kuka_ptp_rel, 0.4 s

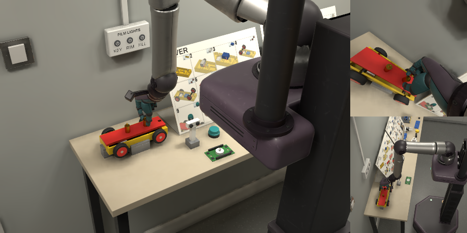R joints -18 78 -4 97 15 -31 3, 538 115 90, 0 0 -100, 100 0 0, 12, tips 14 28 124, 17 65 125, 7 45 70, -10 42 62, -22 41 55. Torso joints 935. Base. Camera -474 590 884, 71 -41 -57, -51 -86 -1

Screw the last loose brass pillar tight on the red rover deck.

GRIP(0.0)
SET_thumb({thumb_x -6.9, thumb_y 10.7, thumb_z -0.8})
SET_index({index_x 6.5, index_y -10.0, index_z -0.8})
